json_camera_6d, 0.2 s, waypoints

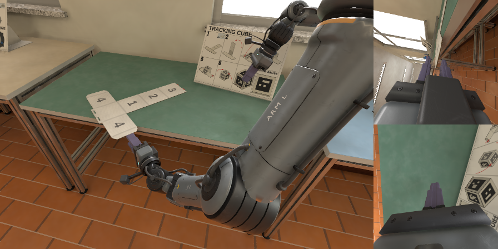R 260 -201 856, -44 67 59, 2 -65 76, 0. L -203 60 722, -60 -54 59, -4 76 65, 26. Base. Camera 535, 4 -76 -65
{"right": {"position": [0.260, -0.201, 0.856], "rotation": [-0.897, -0.346, -0.275, 0.021, -0.654, 0.756], "gripper": 0.000}, "left": {"position": [-0.203, 0.060, 0.722], "rotation": [0.802, -0.365, 0.473, -0.041, 0.757, 0.652], "gripper": 0.026}, "base": [0.000, 0.000, 0.000]}

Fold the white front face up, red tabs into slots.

{"right": {"position": [0.260, -0.201, 0.856], "rotation": [-0.897, -0.346, -0.275, 0.021, -0.654, 0.756], "gripper": 0.000}, "left": {"position": [-0.214, 0.054, 0.738], "rotation": [0.801, -0.365, 0.474, -0.040, 0.757, 0.652], "gripper": 0.026}, "base": [0.000, 0.000, 0.000]}
